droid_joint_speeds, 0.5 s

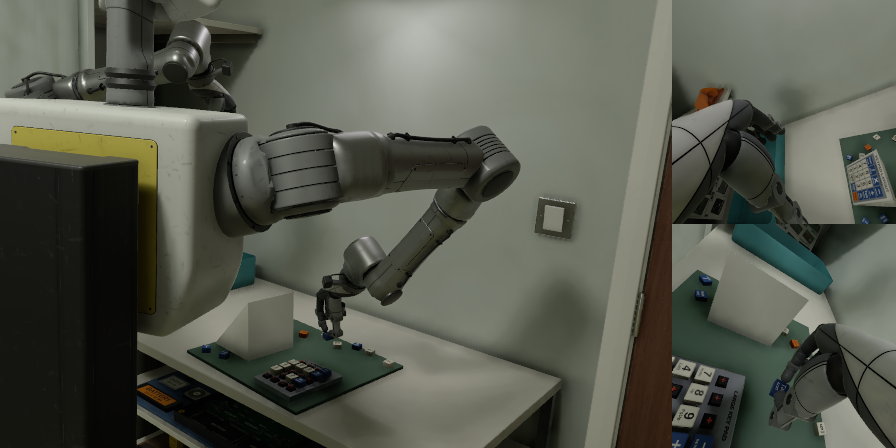R joints 84 51 -125 103 0 -15 99, 610 -122 87, 1 0 -100, 68 73 1, 4, tips 17 36 122, 19 66 123, 7 48 70, -11 45 62. L joints 80 60 -46 128 72 -102 79, 591 158 493, 0 0 -100, -100 0 0, 104, tips 9 10 133, 25 -112 135, 6 -113 135, -11 -113 131. Torso joints 828. Base. Camera -667 -537 621, 93 30 -20, 32 -94 7

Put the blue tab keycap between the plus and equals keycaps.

[-0.18, 0.19, -0.02, 0.42, -0.33, -0.13, -0.22, 1.00, 0.000, 0.000, 0.000, 0.000, 0.000, 0.000, 0.000, 0.000, 0.000, 0.000, 0.000, 0.000, 0.00, 0.00, 0.00, -0.01, 0.00, 0.00, 0.00, 0.00, 0.000, 0.000, 0.000, 0.000, 0.000, 0.000, 0.000, 0.000, 0.000, 0.000, 0.000, 0.000, -0.002, 0.000, 0.000, 0.000]
